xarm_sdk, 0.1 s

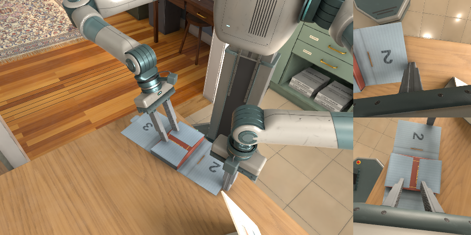R 516 -64 40, 4 43 -90, 100 -9 0, 47. L 574 172 15, 0 2 -100, 8 100 2, 0. Base. Camera 977 206 669, -61 -33 -72, -52 85 5
right.set_servo_cartesian([515.6, -64.0, 40.4, 179.9, -25.6, 85.1])
right.set_gripper_position(312)
left.set_servo_cartesian([573.7, 171.8, 15.3, 178.8, 0.0, 175.3])
left.set_gripper_position(0)
base.move(0.0, 0.0, 0.0)

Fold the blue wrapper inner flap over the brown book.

right.set_servo_cartesian([514.7, -63.4, 30.6, 180.1, -25.3, 85.1])
right.set_gripper_position(309)
left.set_servo_cartesian([574.0, 169.2, 31.7, 189.5, 0.0, 175.3])
base.move(0.1, -0.1, 0.0)
